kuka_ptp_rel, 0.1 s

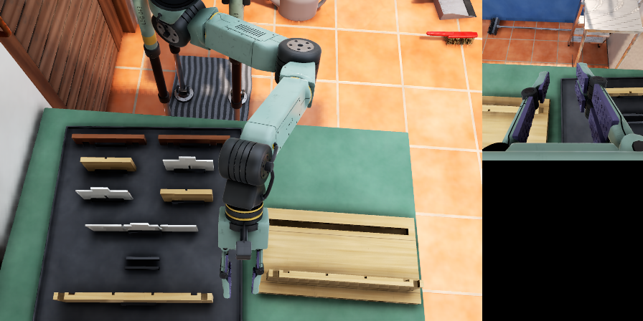R joints -63 103 65 82 98 77 -24, 886 202 234, 68 3 -74, 4 -100 0, 38. Torso joints 595. Base. Camera 977 191 1048, -38 -1 -93, -7 100 2

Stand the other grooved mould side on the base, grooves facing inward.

PTP_REL {A1 0.52, A2 -0.02, A3 0.32, A4 -0.46, A5 -2.22, A6 -0.69, A7 3.69}
